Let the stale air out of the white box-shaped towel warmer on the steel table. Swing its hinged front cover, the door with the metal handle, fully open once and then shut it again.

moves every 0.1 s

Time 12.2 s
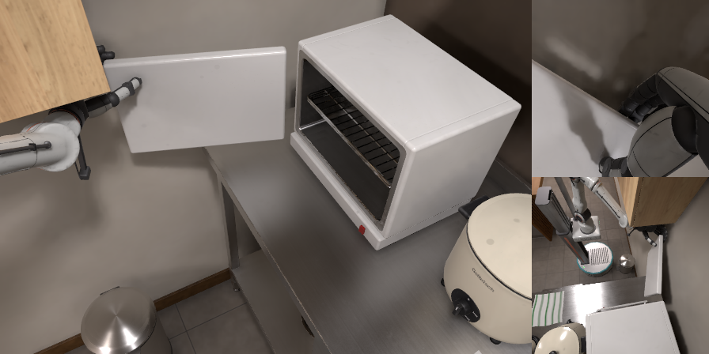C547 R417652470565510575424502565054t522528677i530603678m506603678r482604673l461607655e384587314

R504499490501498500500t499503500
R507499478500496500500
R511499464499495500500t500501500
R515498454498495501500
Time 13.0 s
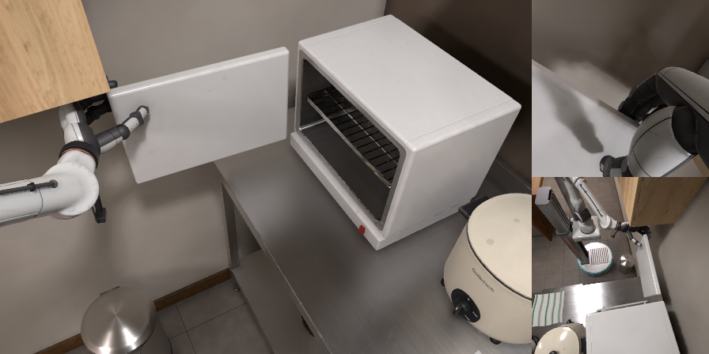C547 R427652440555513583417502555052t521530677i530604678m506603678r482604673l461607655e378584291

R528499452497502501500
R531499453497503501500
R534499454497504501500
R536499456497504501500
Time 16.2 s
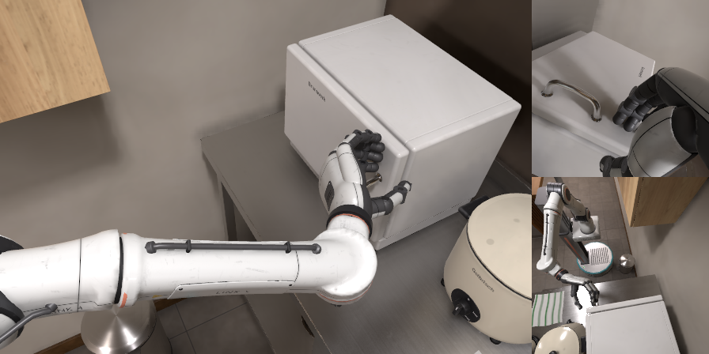C547 R554651389580528554443504582052t521530677i530603678m506603678r483604672l461607655e426598305

R484496491t500492500i500508500m499509500r499509501l500508500
R471494484t500487500i500513500m500514500r500514500l501510500
R463493479t500488500i500512500m500512500l500511500
R459492477
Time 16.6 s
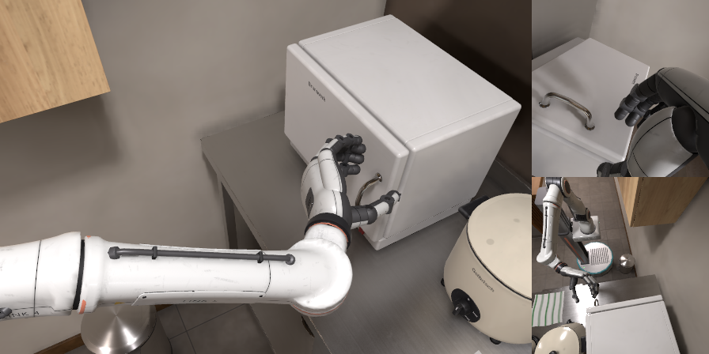C547 R543649383580527553444503583076t521518677i530616678m506616678r482617673l461618655e416592302

R460493477
R468494482
R476496487
R487498493
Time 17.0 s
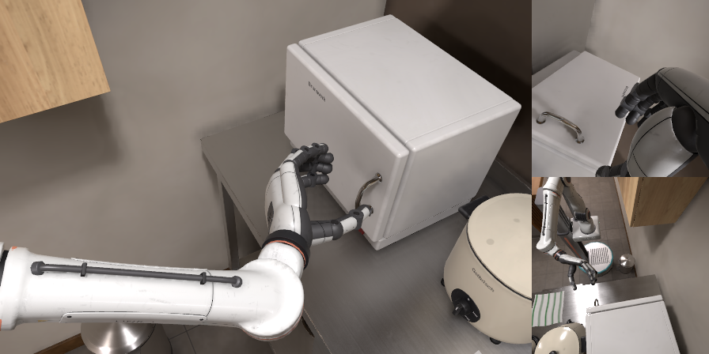C547 R529647375580527553444503583081t521516677i530618678m506618678r482618673l460621655e402587298

R495499498
hold
hold
hold
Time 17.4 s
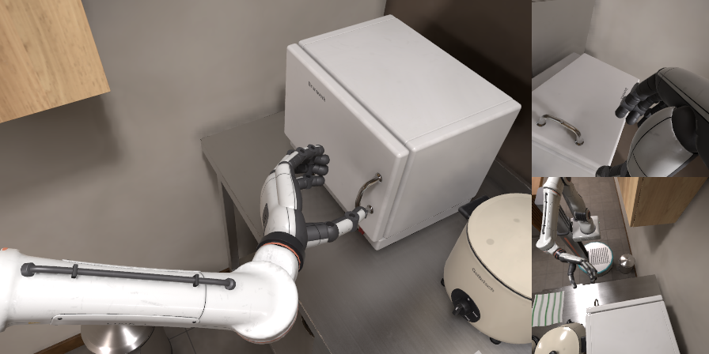C547 R528647374580528553444503583081t521516677i530618678m506618678r482618673l460621655e401587298

hold
hold
hold
hold
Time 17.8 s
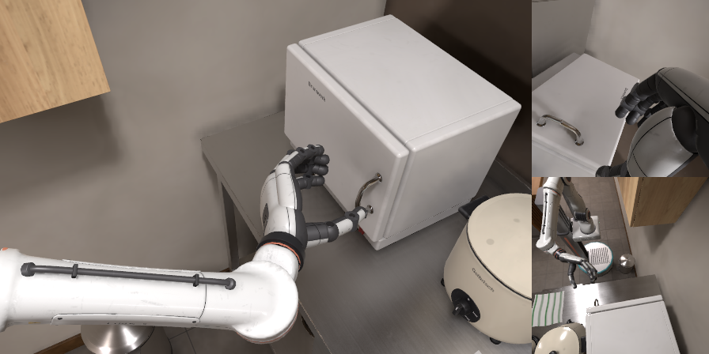C547 R528647374580528553444503583081t521516677i530618678m506618678r482618673l460621655e401587298

hold
hold
hold
hold
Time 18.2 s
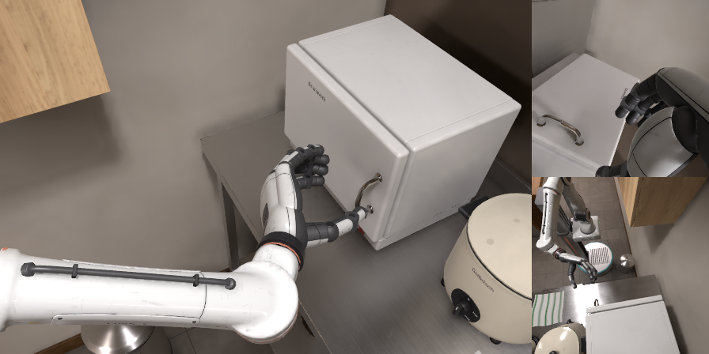C547 R528647374580528553444503583081t521516677i530618678m506618678r482618673l460621655e401587298

done
